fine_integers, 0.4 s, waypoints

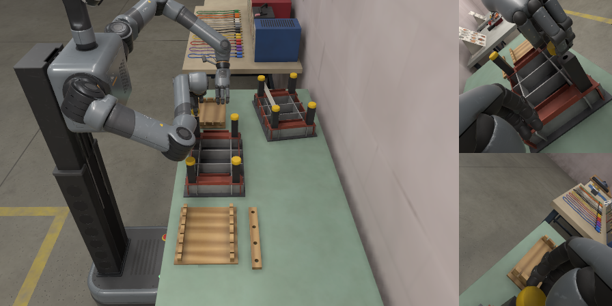R 353 226 199, 0 0 -100, -16 99 0, 29, tips 16 24 123, 26 69 125, 6 70 125, -14 43 57. L 462 358 177, 1 0 -100, -1 100 0, 44, tips 17 -16 124, 26 -77 124, 6 -77 125, -15 -77 121. Base. Camera 489 -1073 1044, 1 76 -64, 100 -2 -1
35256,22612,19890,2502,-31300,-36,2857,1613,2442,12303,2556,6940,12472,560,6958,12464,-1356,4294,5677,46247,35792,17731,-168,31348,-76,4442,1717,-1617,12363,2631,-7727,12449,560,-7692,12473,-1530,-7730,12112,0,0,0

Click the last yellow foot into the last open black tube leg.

35148,22246,18894,2610,-31189,-241,1357,2242,6144,10801,2363,4817,11780,560,4806,11503,-1342,4255,5675,46229,35815,17721,-169,31348,-84,4439,1714,-1606,12362,2643,-7728,12447,560,-7776,12469,-1498,-7674,12104,-1,-1,-2
